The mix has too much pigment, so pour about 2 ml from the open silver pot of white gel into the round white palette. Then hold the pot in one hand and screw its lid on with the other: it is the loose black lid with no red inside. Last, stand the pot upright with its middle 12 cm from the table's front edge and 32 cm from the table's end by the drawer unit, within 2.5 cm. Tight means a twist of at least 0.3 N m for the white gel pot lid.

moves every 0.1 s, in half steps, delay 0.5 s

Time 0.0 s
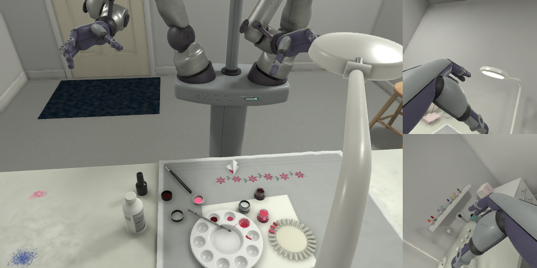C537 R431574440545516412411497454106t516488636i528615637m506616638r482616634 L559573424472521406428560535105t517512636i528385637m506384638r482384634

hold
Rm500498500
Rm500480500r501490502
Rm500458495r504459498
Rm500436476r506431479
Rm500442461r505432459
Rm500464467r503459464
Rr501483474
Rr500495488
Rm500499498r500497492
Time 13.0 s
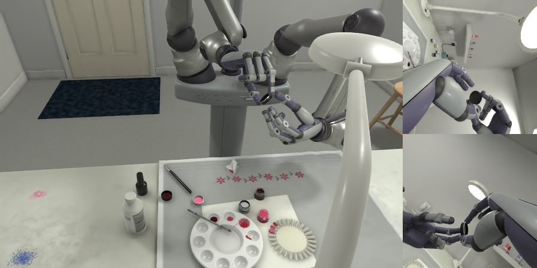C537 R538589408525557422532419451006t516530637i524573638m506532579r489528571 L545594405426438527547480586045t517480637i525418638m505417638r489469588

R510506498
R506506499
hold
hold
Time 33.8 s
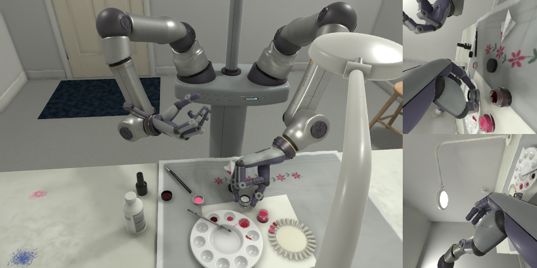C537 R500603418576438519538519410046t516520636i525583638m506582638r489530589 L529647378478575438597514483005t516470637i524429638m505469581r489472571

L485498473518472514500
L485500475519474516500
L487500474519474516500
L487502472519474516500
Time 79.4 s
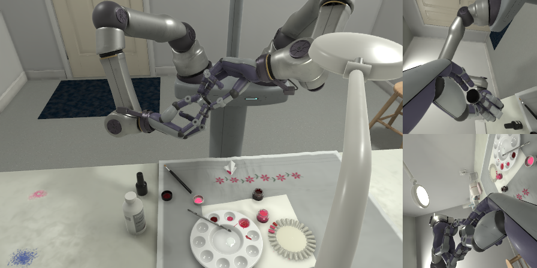C537 R501603418577440522556547432022t515530637i524567639m506570639r489528571 L506598421427565479546523414043t516478637i525418638m505419638r489469588

R498500500477520491500 L498500500571434521500
R498500500477520491500 L496500501573434520500
R500500502478520493500 L496498499571434519500
R500500502478520493500 L495496497571434519500
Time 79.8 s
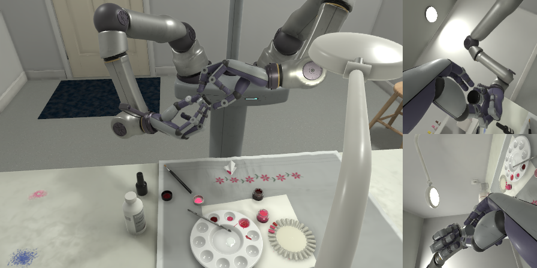C537 R500603418577440521547532417022t516530637i524567639m505570639r489528571 L506597422427565479568567469043t516478637i525418638m505419638r489469588

R500500502478520493500 L497498497568436518500
R500500500478520493500 L495496497567438518500
R500500500482516494500 L496496499558444516500
R500500502486512495500 L494496500547454513500
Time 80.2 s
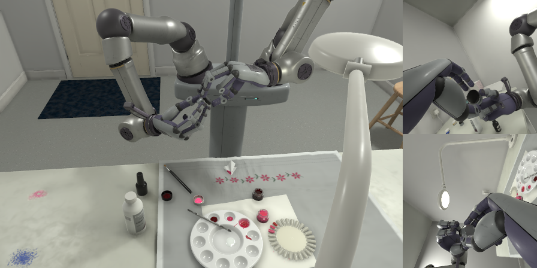C537 R500603418577439520535514407022t516530637i524567638m506570639r489528571 L507598422426565480553574542043t516478637i525418638m505419638r489469588

R500500502489510497500 L494498500535468510500
R500500500491508498500 L494498500524478506500
L498496499511488503500
R500500500500500498500
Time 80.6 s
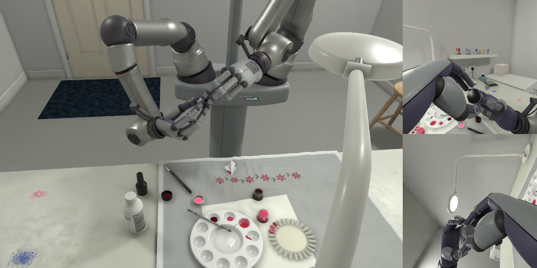C537 R500603419577439518520496402022t516530637i524567638m506570639r489528571 L507598421427565479511542590043t516478637i525418638m505419638r489469588

hold
hold
L500500500
hold
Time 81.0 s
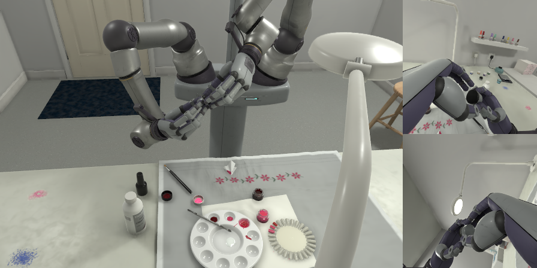C537 R500603419577439518512487402022t516530637i524567638m506570639r489528571 L506598421427565479484514598043t516478637i525418638m505419638r489469588

hold
Lt500497500i500503500m500504500
Lt500495500i500504500m500505500
Li500504500m500505500
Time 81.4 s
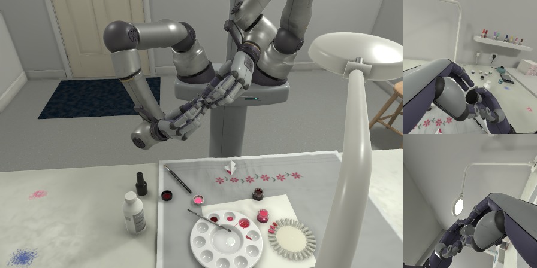C537 R500603419577438518512486402022t516530637i524567638m505570639r489528571 L506598421427565478482513598043t516478637i525418638m506419638r489469588

Lt500496500i500504500m500505500
Lt500496500i500504500m500505500
Lt500496500i500504500m500505500
Lt500495500i500504500m500502500
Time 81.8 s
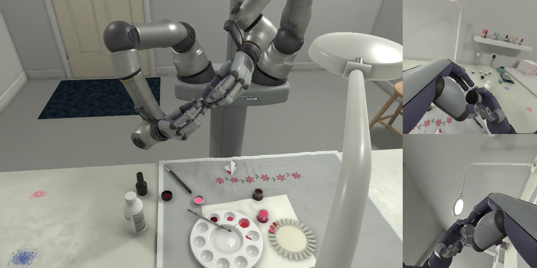C537 R500603419577438518512486402022t516530637i524567638m505570639r489528571 L506598421427565478482513598041t516477637i525419638m505419638r489469588

Lt500501500i500504500m500500499
Li500504500
Lt500497499i500499500m500502499
Lt501491498i500501499m500504499r500500499
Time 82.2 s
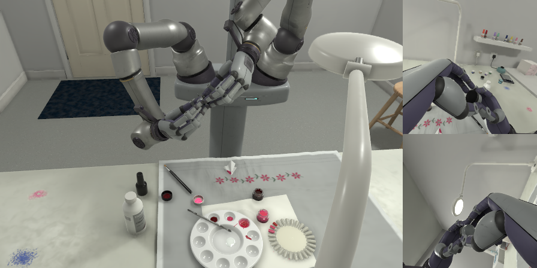C537 R500603419577438518512486402022t516530637i524567638m506570639r489528571 L506598421427565478482513598031t516473637i525424638m505426638r489469588

Lt501487498i500503499m500506499r500502495
Lt501486497i500506499m500507498
Lr500501495
Rt504524493i499488496m500487494 Lr500501495
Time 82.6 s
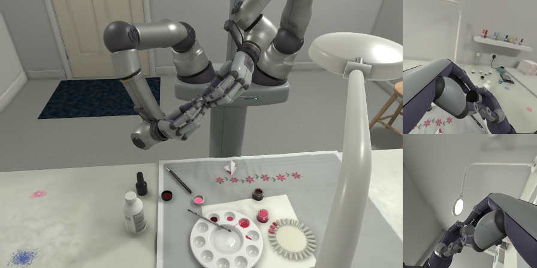C537 R500603419577438518512486402022t516530637i524567638m506570639r489528571 L506598421427565478482513598029t516473637i524429638m505427638r489469588

Rt503521494i499489497m500488495 Lr500501495
L500500498500502500500r500501495
R500498500502498501500t502522494i499488496m500487495 L500500498493508498500r500501495
R500498500507494502500t503525492i499486495m500486494 L500502500482516494500r500501495
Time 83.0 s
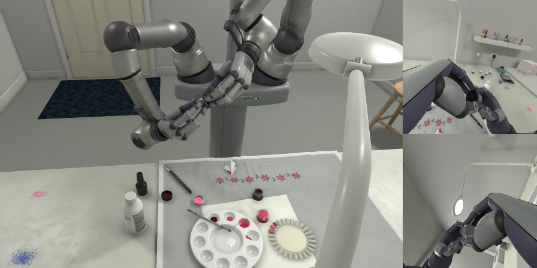C537 R500603419577438518512486402022t516530637i524567638m506570639r489528571 L506598421427565478483513598026t516471637i524428638m505428638r489471584

R500500500509492502500t503527491i499485494m500485493 L500502500471524491500r500500495
R500500500511490503500t503528490m500484493 L500502500462532489500
R500498500516486504500 L500502500453542487500
R500500500518484506500 L498502500447550485500
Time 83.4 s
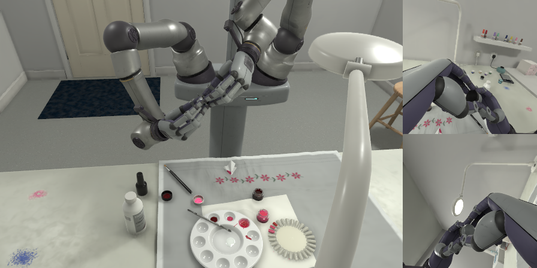C537 R500603419577438518512486402022t517530637i524567639m506570639r489528571 L506598421427565479483513598026t517471637i524429638m505428638r489472578

R502500500518484506500 L498502500443552486500
R502500500518484506500 L500502502443554486500
R502500500518482506500 L500502502442554484500t499488497r500500499
R500498500518482506500 L500502500442552484500
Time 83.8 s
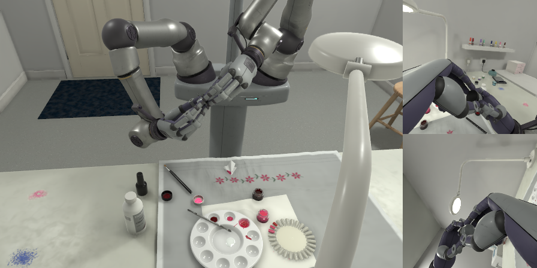C537 R500603419577439518517493402021t517530637i524567638m506570639r489528571 L506598421428565478502533594025t517471637i524429638m505428638r489472572

R502500500518484506500t500520494i499489497m500488495 L500502500442552484500
R502500500518484506500 L502504500442554484500r500500499
R502500500518484506500 L501502498443554486500
R500500498518484506500 L501502498443552486500
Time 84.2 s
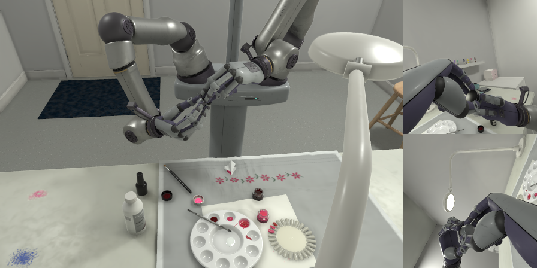C537 R500603418577439519529507405021t517531637i524567638m505570639r489528571 L506598421427565479539565565025t517471637i524429638m505429637r489472572

R500500498518484506500t501522494i499488496 L501502498440554484500
R502500500518484506500t501521494i499489496m500488495 L501504498440554482500
R502500500518484506500t506524493i499489496m500487494 L501504498442552484500t499490497i500504498m500505498
R500498498518482506500t509527492i499487496m500484493 L500504498442554484500t498489497i500506498
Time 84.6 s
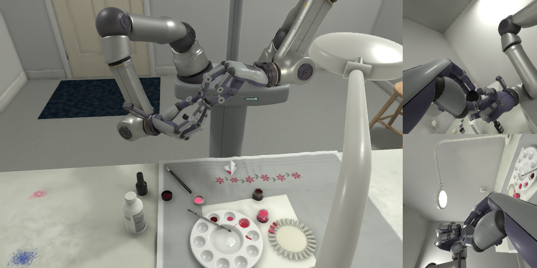C537 R500603418577439520540522411022t517530637i524567638m506570639r489528571 L506598422428566479565575512025t516471637i524429638m506428638r489472571

R500498498518482506500t512530491i499487495m500483492 L500504500442554482500t497490498m500502499
R502498500518484506500 L500504500444552481500t498491499i499509498
R502498500516486504500t509526492i499488495m500483492 L500504498452544483500t499491498
R502498500514488505500t509528491i499486495m500482492 L499504496460536488500
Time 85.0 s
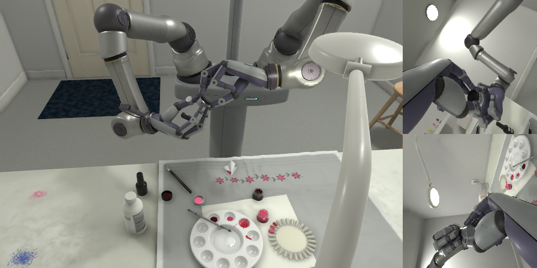C537 R501603418577439521549535420022t510529637i524565638m505570639r489528571 L506598421427565478567560455025t518470637i524428638m505429637r489472570

R502498501511492503500 L497502497469528491500
R502498501507494502500 L498502499480518493500t501492498
L498504499488508495500
hold
